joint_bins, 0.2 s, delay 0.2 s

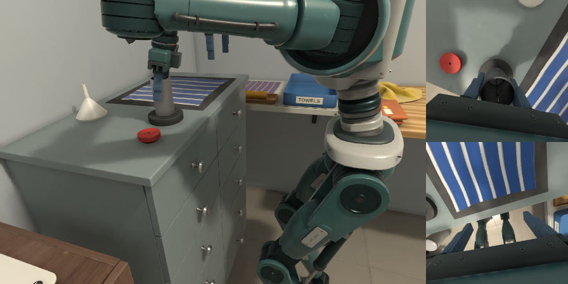R joints 98 36 -82 110 -79 100 -104, 401 -113 1088, 0 0 -100, 0 -100 0, 110. L joints 102 42 -99 111 85 -86 89, 459 163 1031, 21 8 -98, 32 -95 0, 53. Torso joints 426. Base. Camera 15 760 1251, 39 -79 -47, -91 -41 -6

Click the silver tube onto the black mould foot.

128 128 128 128 128 128 128 255 129 128 129 128 129 127 128 101 128 128 128 128
